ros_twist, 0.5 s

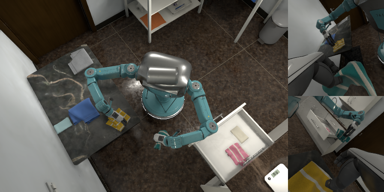R 514 -208 832, 5 14 -99, 30 94 15, 56, tips 15 12 125, 21 82 125, 4 82 125. L 572 103 892, -1 1 -100, 1 100 1, 4, tips 14 -32 125, 21 -50 125, 4 -51 125. Base. Camera 848 129 2409, -34 -14 -93, -31 95 -3

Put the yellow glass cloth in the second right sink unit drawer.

right_twist: {linear: {x: -0.024, y: -0.030, z: -0.084}, angular: {x: -0.22, y: 0.08, z: -0.02}}
right_gripper: {position: 0.056}
right_thumb: {thumb_x: 0.000, thumb_y: 0.000, thumb_z: 0.000}
right_index: {index_x: 0.000, index_y: 0.000, index_z: 0.000}
right_middle: {middle_x: 0.000, middle_y: 0.000, middle_z: 0.000}
left_twist: {linear: {x: 0.000, y: 0.000, z: 0.000}, angular: {x: 0.00, y: 0.00, z: 0.00}}
left_gripper: {position: 0.000}
left_thumb: {thumb_x: 0.000, thumb_y: 0.000, thumb_z: 0.000}
left_index: {index_x: 0.000, index_y: 0.000, index_z: 0.000}
left_middle: {middle_x: 0.000, middle_y: 0.000, middle_z: 0.000}
cmd_vel: {linear: {x: 0.000, y: 0.000}, angular: {z: 0.000}}
